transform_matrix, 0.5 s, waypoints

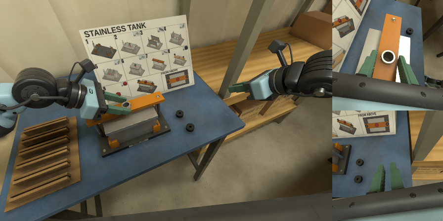R 520 -262 150, 63 37 -68, 50 -87 0, 13. L 496 98 125, 26 -73 -64, -94 -33 0, 44. Base. Head -5 50. Camera 180 -7 465, 64 -6 -77, -9 -100 0
right matrix: 0.590 0.501 0.633 0.520 0.342 -0.865 0.366 -0.262 0.731 0.000 -0.682 0.150; gripper: 0.013
left matrix: 0.211 -0.942 0.259 0.496 -0.601 -0.334 -0.726 0.098 0.771 -0.003 -0.637 0.125; gripper: 0.044
base: 0.000 0.000 0.000
head: -0.089 0.872

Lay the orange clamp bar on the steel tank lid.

right matrix: 0.590 0.501 0.633 0.520 0.342 -0.865 0.366 -0.262 0.731 0.000 -0.682 0.151
left matrix: 0.211 -0.942 0.260 0.496 -0.600 -0.334 -0.727 0.098 0.772 -0.002 -0.636 0.114; gripper: 0.034
